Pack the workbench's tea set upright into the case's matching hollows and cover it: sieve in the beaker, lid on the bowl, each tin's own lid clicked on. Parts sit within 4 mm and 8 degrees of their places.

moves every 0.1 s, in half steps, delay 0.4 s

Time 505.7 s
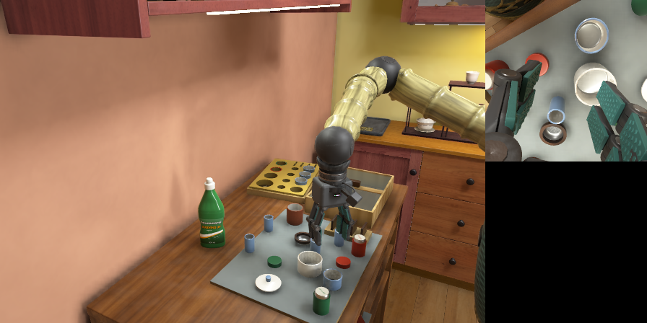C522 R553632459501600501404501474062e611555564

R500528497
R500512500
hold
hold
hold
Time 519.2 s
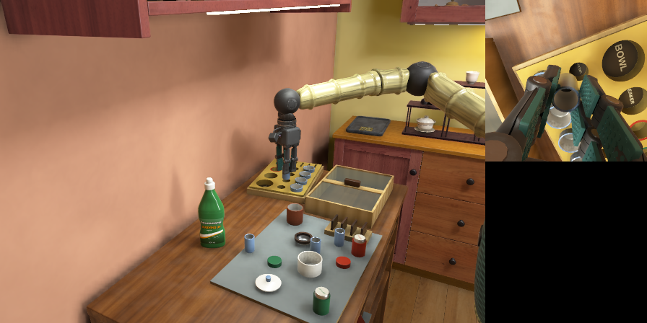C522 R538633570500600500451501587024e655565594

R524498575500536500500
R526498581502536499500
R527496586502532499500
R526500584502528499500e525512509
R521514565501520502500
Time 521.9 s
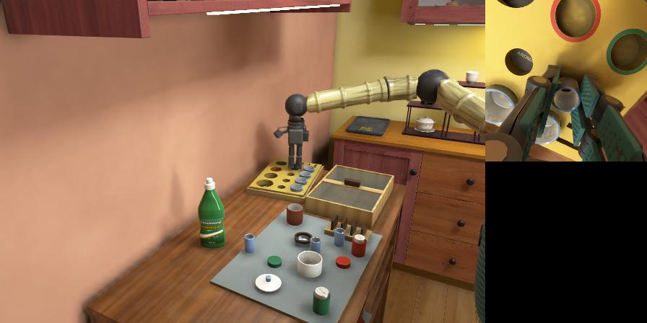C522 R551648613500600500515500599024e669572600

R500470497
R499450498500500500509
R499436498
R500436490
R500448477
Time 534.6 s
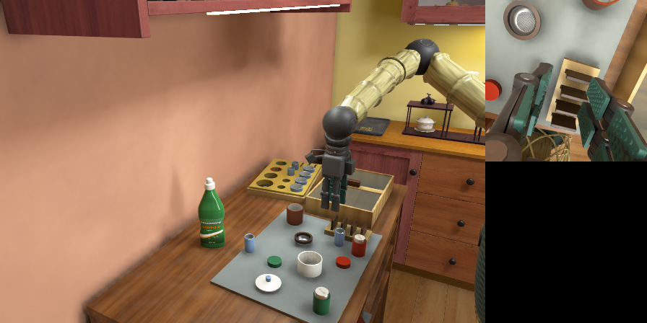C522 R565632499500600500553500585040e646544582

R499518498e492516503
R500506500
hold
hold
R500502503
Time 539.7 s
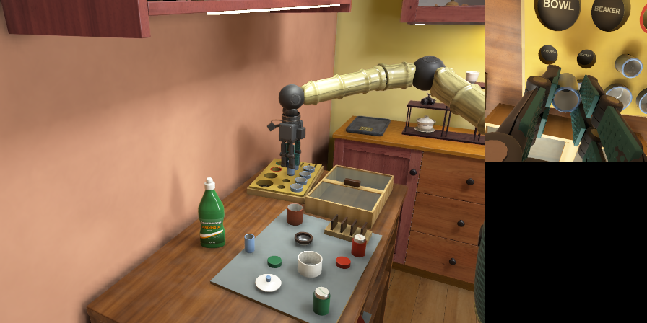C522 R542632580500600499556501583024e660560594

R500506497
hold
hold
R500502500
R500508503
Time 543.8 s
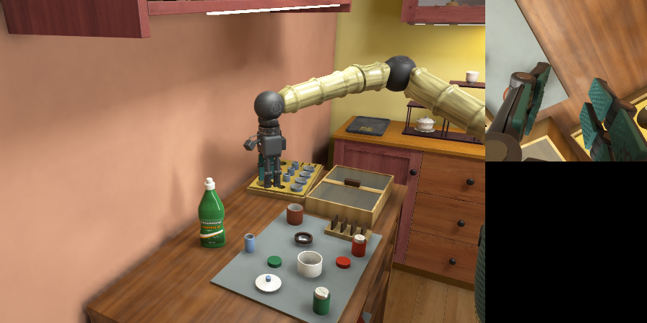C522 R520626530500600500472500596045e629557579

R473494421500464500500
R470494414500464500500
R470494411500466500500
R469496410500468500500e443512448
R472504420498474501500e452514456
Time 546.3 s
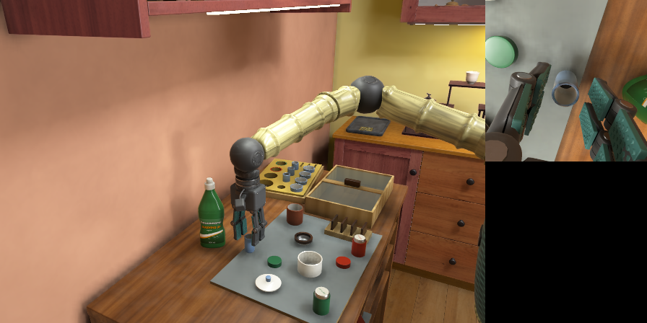C522 R504646483500600499417501555045e597569556

hold
hold
hold
hold
R500500500502500499493
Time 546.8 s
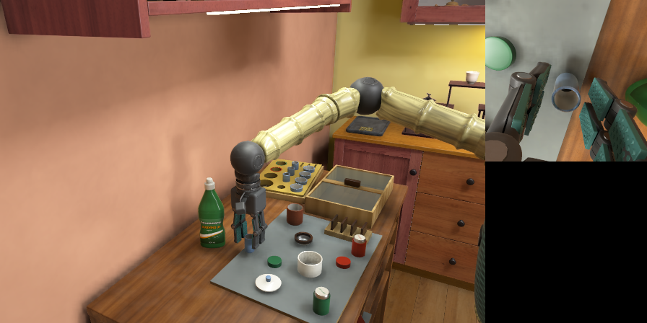C522 R504648483500600499417500555042e597570556

R500500500500500500504
hold
hold
hold
hold
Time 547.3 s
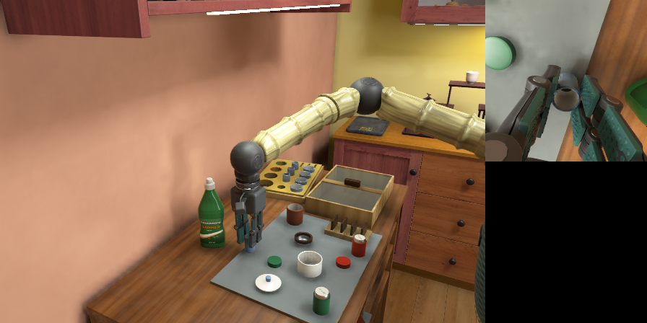C522 R504648483500600500417501555024e597570555

R500476500
R501454502
R503442510503502500500
R509446524502506499500
R518462552500514500500
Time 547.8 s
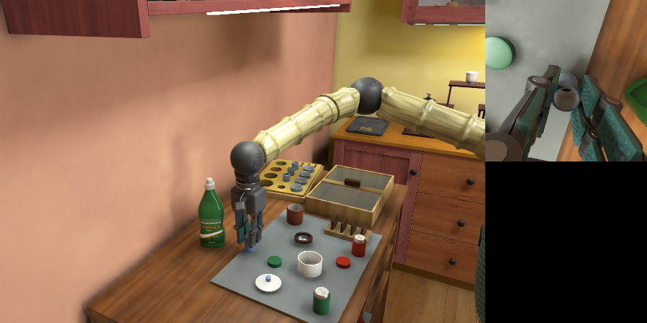C522 R504647483500600499417501555024e597570556

R528482580500522500500e551494551
R532494598500530500500
R531496600499534498500
R532494595500536500500
R531496590502538499500
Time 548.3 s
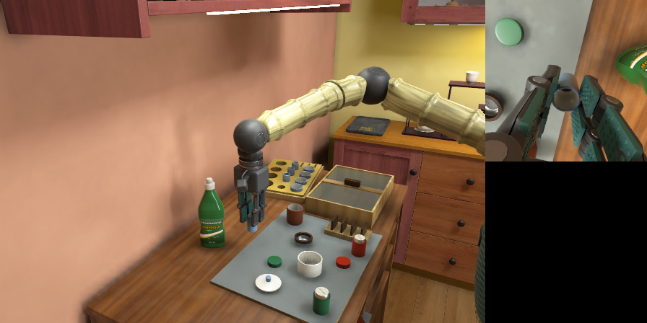C522 R507635492500600500421500562024e602563559

R530498586502538499500
R527498583502538499500
R529494582500538500500
R529494582500538500500e549502533
R529496584502538499500e550504531
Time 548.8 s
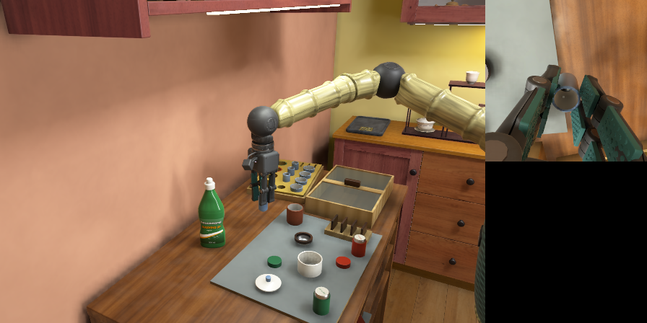C522 R516634518500600500446500584024e619561574

R528498587502536499500
R531496593500538500500
R533494596500538500500
R533496596500534500500
R531500593502528499500
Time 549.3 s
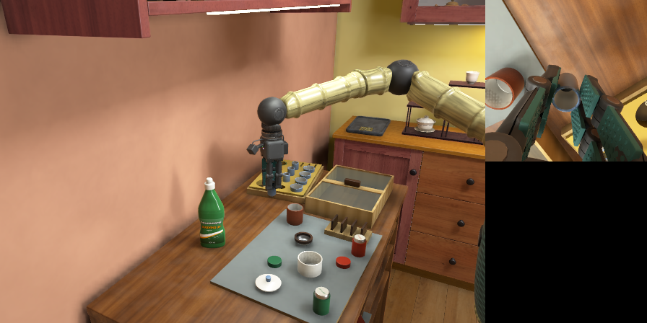C522 R524633542500600500480500598024e634561583

R524514573502520499500
R516528546502512499500
R507538522
R501534504
R500520497
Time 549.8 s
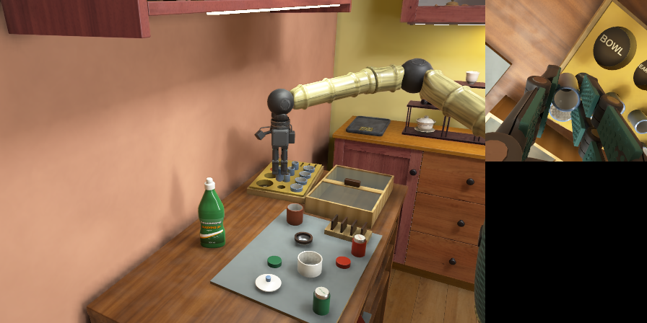C522 R532633568500600499511501599024e648561590

hold
hold
hold
R498504501
R500510503
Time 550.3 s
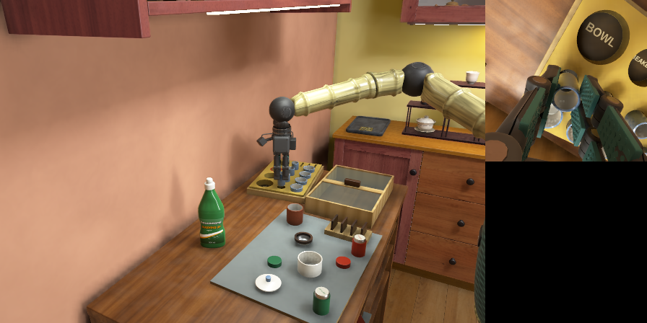C522 R534641572500600500515500599024e650565592

R501520502e502518506
R500528500e499520506
R500528500
R499520498
R500510497
hold
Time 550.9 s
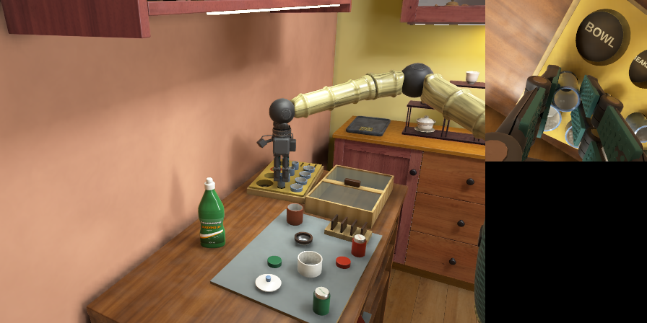C522 R534643572500600500515500599024e650567593

R500500500
hold
R500500500500500500511
hold
hold
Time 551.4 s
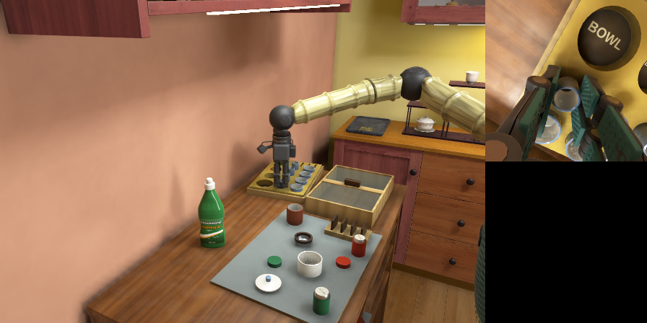C522 R534648572500600500515500599024e650569593

hold
R502496499
R500480500
R499462498500500500480
R500444497
R502434496
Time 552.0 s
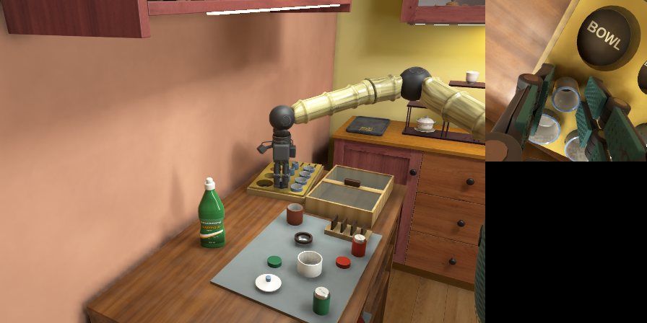C522 R534648573500600500515500599036e650569593

R506440485500496500500
R515456470500490500500
R526476449500482500500
R535490431500472500500
R537498427500466500500
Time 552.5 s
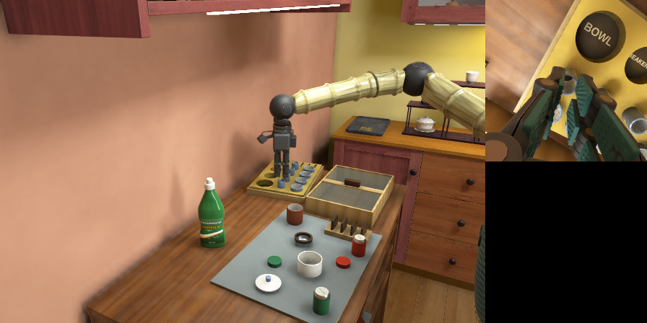C522 R534638572500600500515500599015e651564592

R535500431499464498500
R532500434499464498500e508504504
R531500437499464498500e505506503
R531500440499466498500
R528500442500466500500
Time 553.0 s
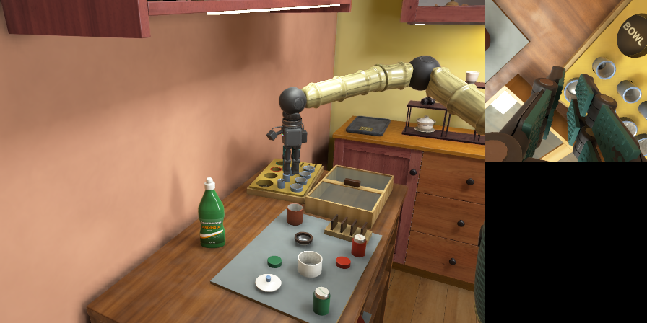C522 R542630558499600500494500600016e656559593

R529500444500464500500
R529500444497464500500
R530500441497464500500
R530500441499466498500
R531498437499466498500
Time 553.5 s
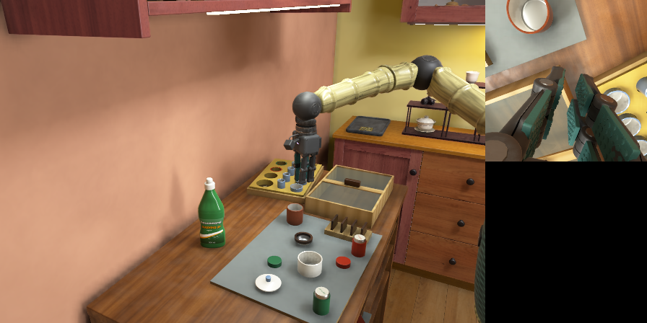C522 R550630541500600501461499592016e657559593

R533498433500464500500e490500497
R537500427500466500500e485504497
R537504427499470498500e482498494
R530518441499478498500
R520530461499486498500
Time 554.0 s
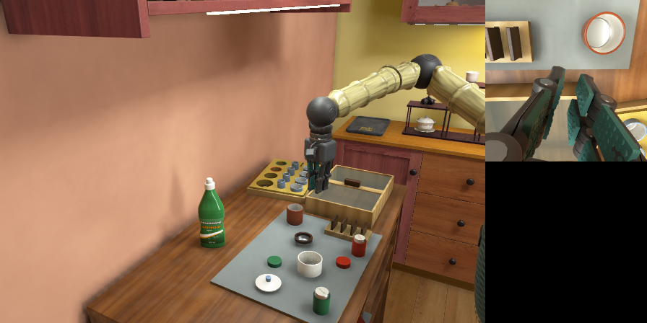C522 R559630524500600500432500574016e656558592

R511536481
R502532493
R500518497
hold
R500500500
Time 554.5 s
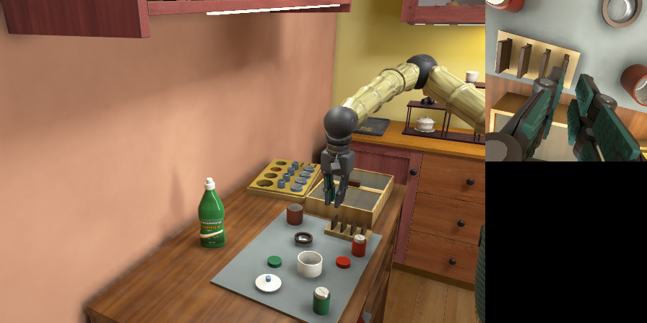C522 R567634508500600500416500554016e651558591

hold
R500502500
R500514500500498500500
R500526500
R499532498
R499532498
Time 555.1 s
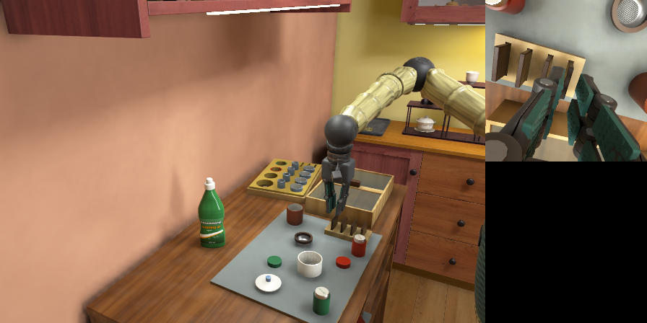C522 R568639507500600500416500554016e650560591

R502530499
R500522500e499516506
R500512500e498516504
Re500508503
hold
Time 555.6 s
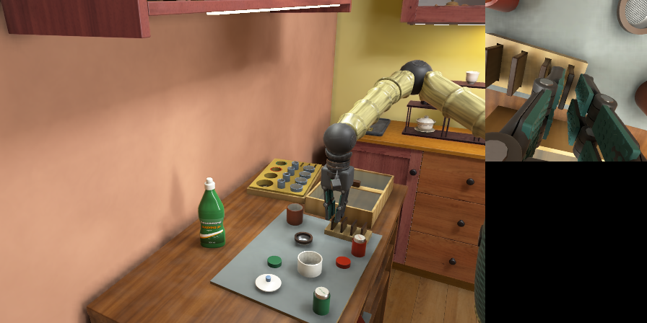C522 R567645507501600500416501553016e649563591

R500498500500500500484
R500500500
hold
hold
hold
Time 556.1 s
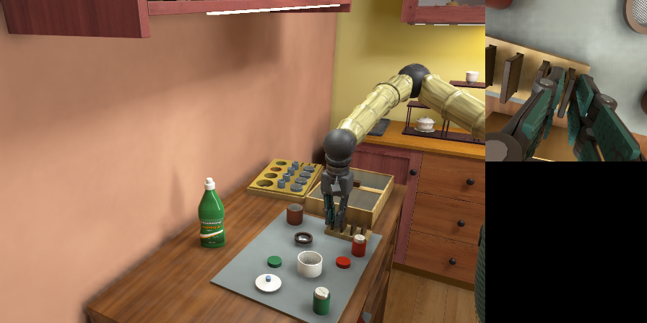C522 R568649507500600500416500554016e648566592

hold
R499480498
R499458498
R500438500
R500426500
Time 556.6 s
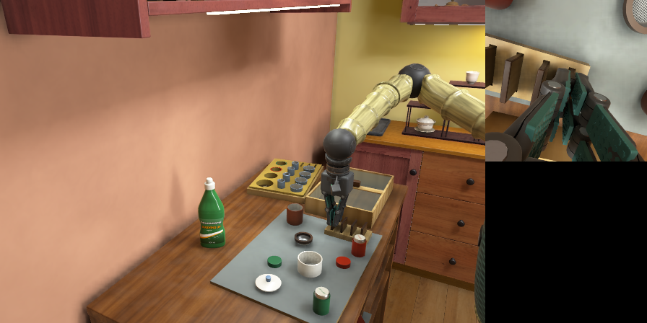C522 R568648507501600500416501554005e648566592

R500422503500500500500
R499428511
R496454537
R491480563500498500500e536514517
R489498586
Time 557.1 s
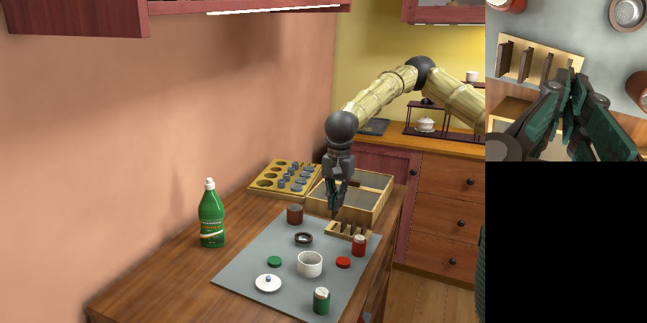C522 R567634507500600500416500554005e651559591

R487506600500496500500
R488508604
R486508608503496500500
R486508605503496500500
R486508605501496502500
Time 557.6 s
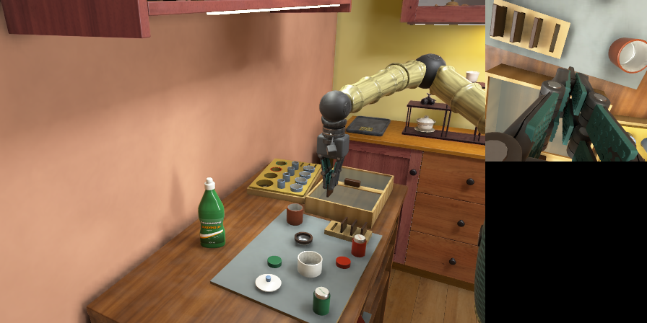C522 R566625520500600499415500553005e660558594

R488508607501494502500e530524512
R486506608503494500500e523522510
R485506606503494500500e519520508
R485508604
R486508605500496500500
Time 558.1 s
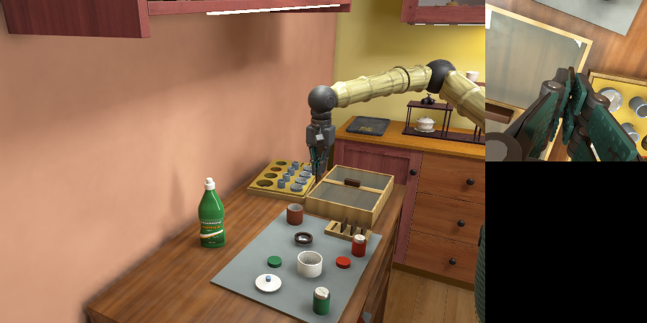C522 R562627552500600499413500549005e672564598

R486506608500494500500
R485506606503494500500
R486506605503496500500
R485508604503496500500
R485508604503496500500
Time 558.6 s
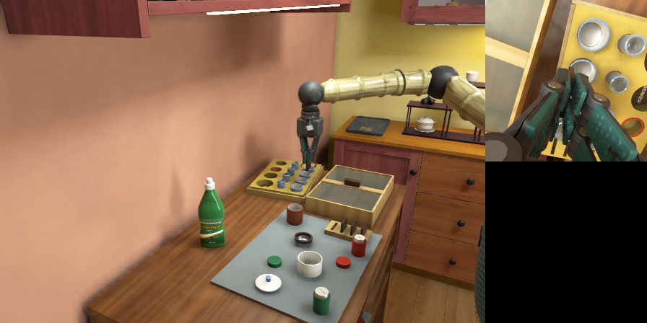C522 R559629582500600499410501544005e677569600

R484508602501496502500
R485510594
R489524570504498502500
R492536542
R496538518e492520503
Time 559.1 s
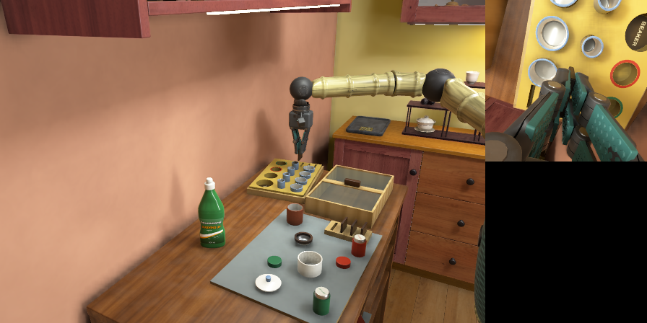C522 R555632612501600499409501540005e675572601

R498534504e498520504
R499522498
hold
hold
hold
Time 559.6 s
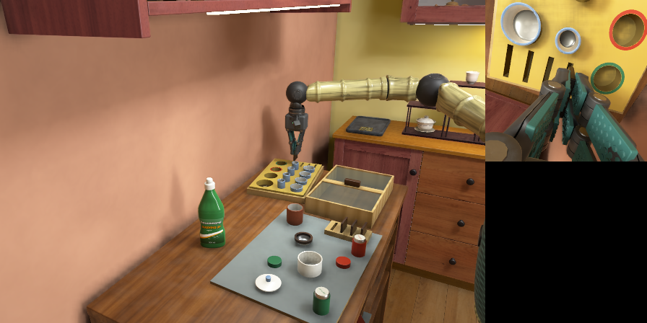C522 R554640626500600500408500539005e671576601

R500504500
R501510502
R501520502
R500528500
R499528498
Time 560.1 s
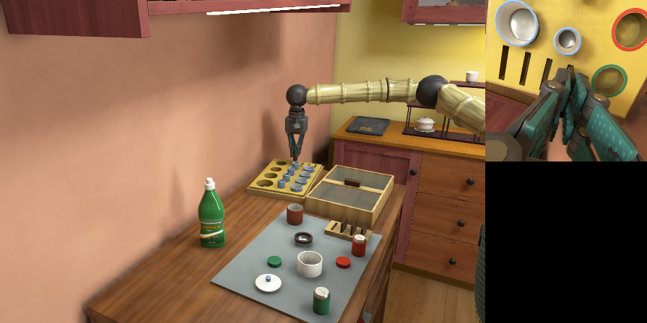C522 R553641626500600500408500539005e671578601

R500522497
R500512497
hold
hold
R500500500500500500510
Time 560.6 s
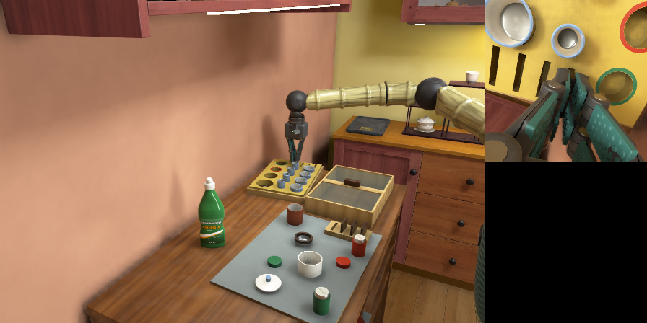C522 R554647626500600500408500539005e670580601

R500500500500500500507
hold
R499498498
R499488498
R499470498
R500448497500500500503
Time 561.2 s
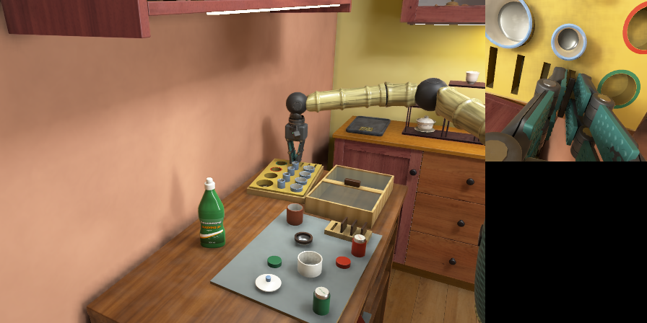C522 R554649626500600500408500539017e670580601

R500432497
R501432492
R503444478
R507462454500502500500
R512482424
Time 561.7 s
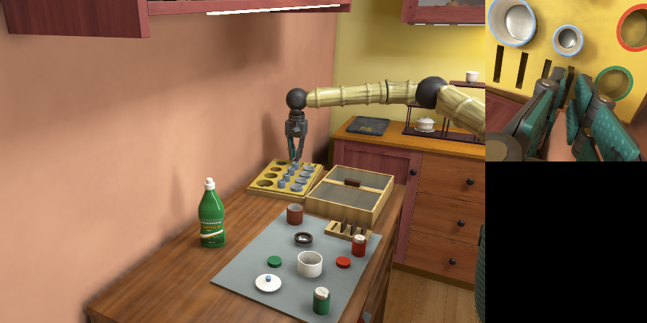C522 R554643626500600500408500539016e671578601

R517494405499502498500e525498503
R518498397499504498500e522498503
R516500395e517496502
R517498392500504500500
R518500391499504498500
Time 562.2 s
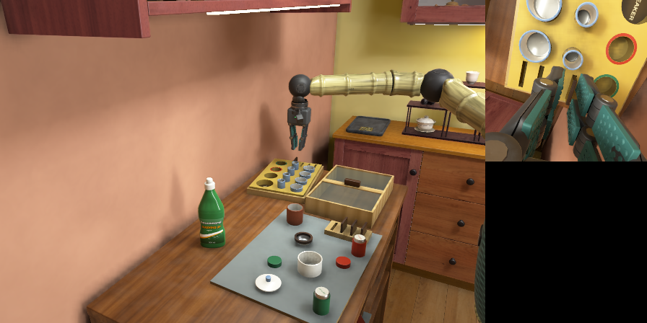C522 R555631616500600500408499540016e674572601

R518500394497504500500
R517500392497504500500
R517498392499506498500
R517498392e488494497
R517500392497504500500
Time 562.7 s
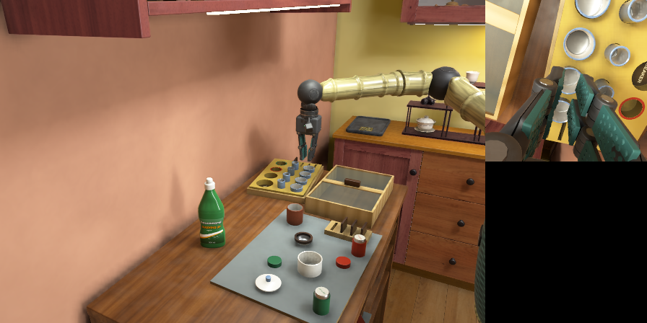C522 R560630587500600501410500543016e679570601

R518502394497504500500
R517500392499504498500
R515500391499506498500
R517498392
R518498394498504501500e462486487
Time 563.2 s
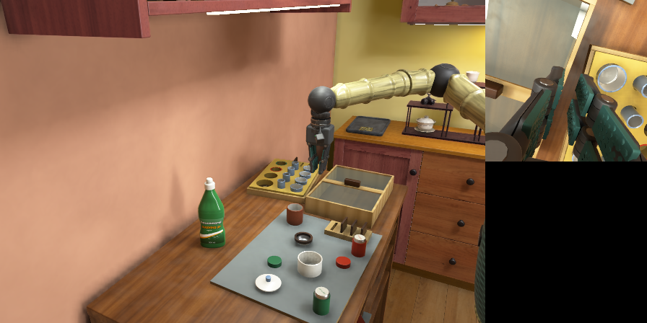C522 R565630558500600501412500547016e677567600

R517500392498504501500e455486485
R516502395499504498500e447482481
R514500399e444480478
R513508413
R510522439497502500500
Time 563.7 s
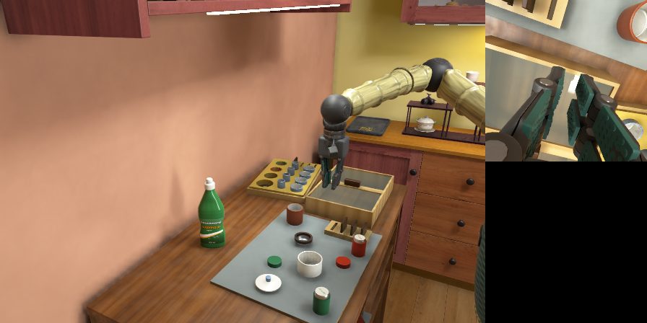C522 R570630529500600501414499551016e668562597

R506534462
R502536483
R499526496
R500512500
hold
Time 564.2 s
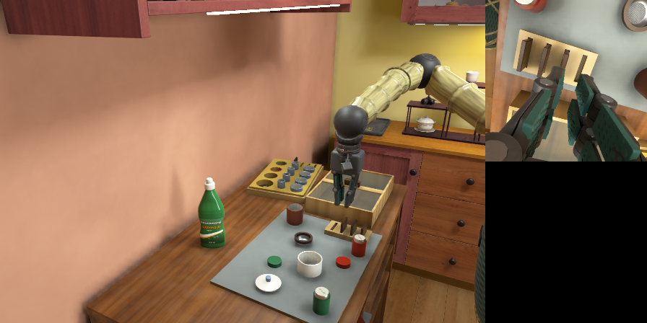C522 R573633505500600500415500553016e654558591

hold
R500512500
R500528500
R500534500
R500534500
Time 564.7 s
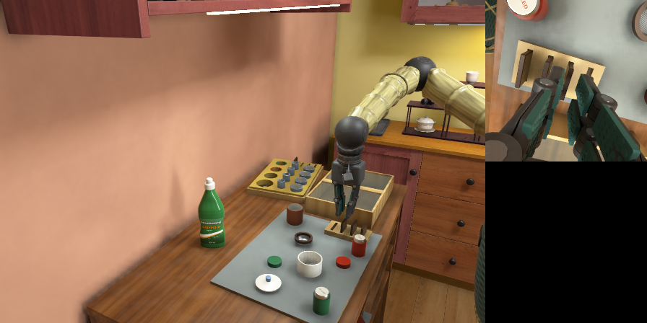C522 R574639503500600500415500553016e652560591

R500528500
R500522500e494516502
R499512498e497512502
Re498504501
hold
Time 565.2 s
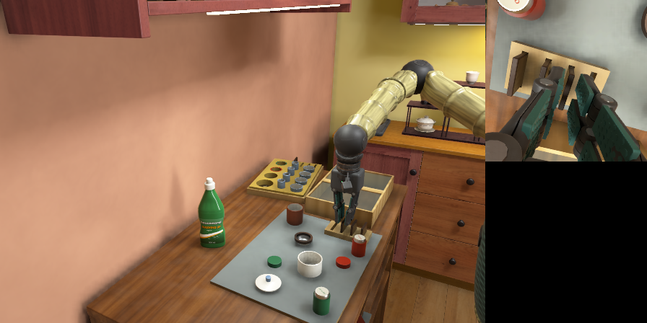C522 R574645503500600499415501553016e650563592

R502500499501500502484
hold
R500498500
hold
hold
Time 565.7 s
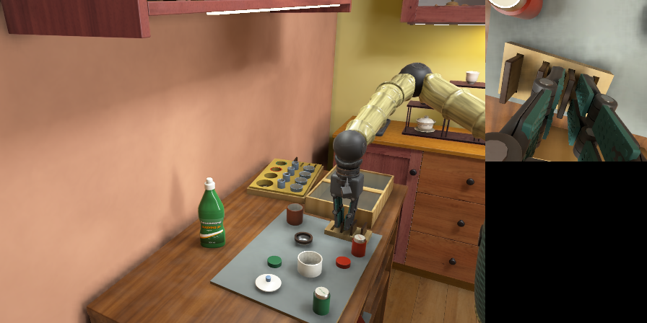C522 R573648503500600499415501553016e649565592

hold
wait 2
R499482498
R499460498
R500440500
R501428502
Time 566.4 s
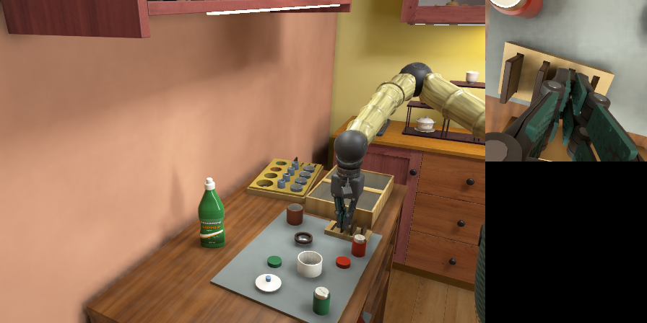C522 R574648503500600500415500553005e649565592

R500422503e516472495
R499426511
R496450534
R492474557499498498500
R489492583
